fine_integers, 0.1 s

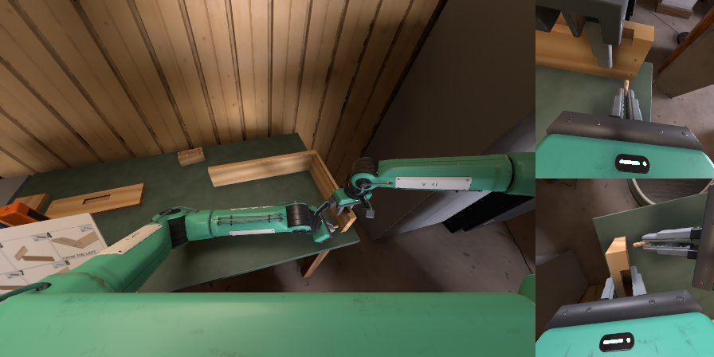R 469 -278 867, 0 0 -100, -23 97 0, 22. L 418 -232 831, 17 -68 -71, -97 -23 -1, 6. Base. Head 0 50. Camera 132 -2 1460, 64 0 -77, 0 -100 0
46870,-27757,86734,3568,-31192,-18,2180,41766,-23167,83101,19952,-15759,8235,603,0,0,0,-14,8730

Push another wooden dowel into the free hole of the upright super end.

46868,-27755,86726,3568,-31195,63,7,41420,-23648,83156,20043,-15680,8246,0,-3,-1,-4,-20,8729
